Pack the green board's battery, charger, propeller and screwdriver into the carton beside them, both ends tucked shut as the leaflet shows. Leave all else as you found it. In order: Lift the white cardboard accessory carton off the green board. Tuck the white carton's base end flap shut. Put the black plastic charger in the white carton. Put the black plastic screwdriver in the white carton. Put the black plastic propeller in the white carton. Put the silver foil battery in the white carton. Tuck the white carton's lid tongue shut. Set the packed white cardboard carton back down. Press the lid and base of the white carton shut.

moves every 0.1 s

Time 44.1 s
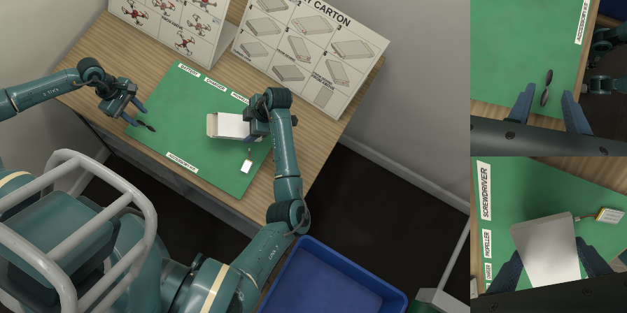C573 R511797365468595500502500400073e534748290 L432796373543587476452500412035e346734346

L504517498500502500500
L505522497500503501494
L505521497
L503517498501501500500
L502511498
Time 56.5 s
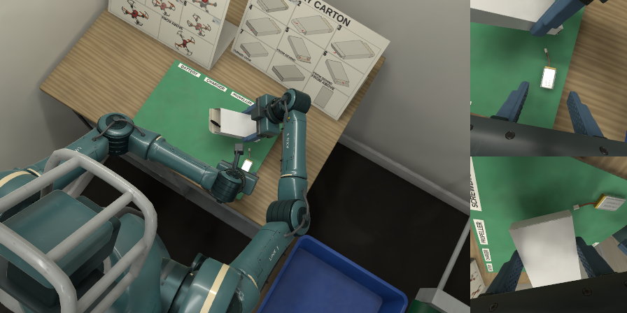C573 R509795365446584499502500400073e534748290 L509794333521588544590500456057e430743341

R504506500500500482500e501502498
R504506500500500483500e499502500
R502503500500500489500
hold
R501500500
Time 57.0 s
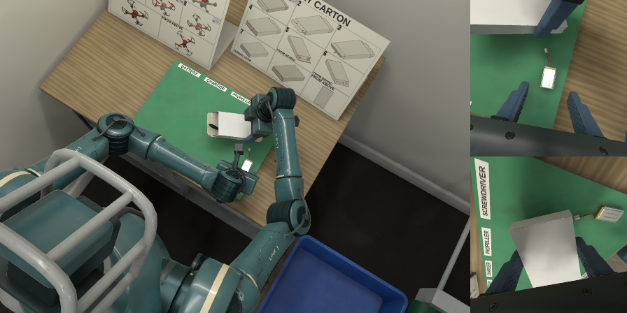C573 R511796365464593500502500400073e534748290 L509794333521588544590500456057e430743341

hold
L499500500500501500465
L497498500499503501500
L494494502499505503500
L489489504498510506500
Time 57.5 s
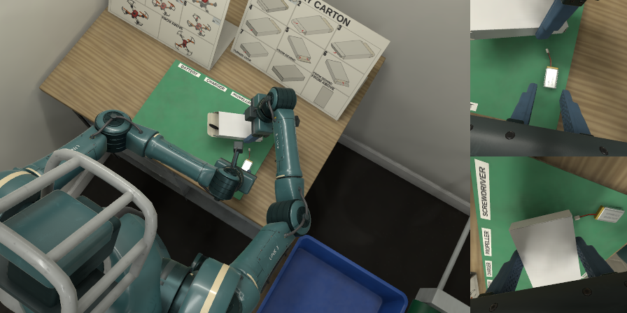C573 R511796365464593500502500400073e534748290 L507792333521589541587503451030e428742342

L483484507496516509500
L476481513495520511500
L471480519494523511500
L470481524493525511500
L471483528493526510500
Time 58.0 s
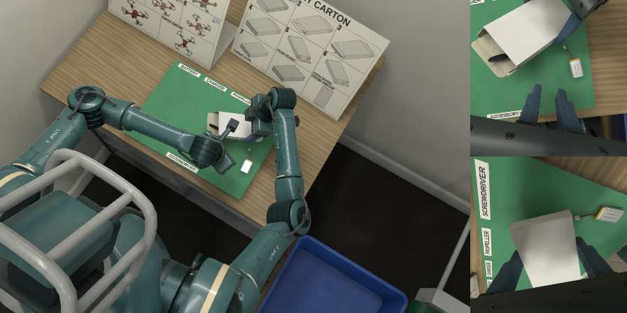C573 R511796365464593500502500400073e534748290 L493782343516596524558511419022e415733354

L472486530493526510500
L475489531493526509500
L479492531492526507500
L484494529492527506500
L491497525492527505500
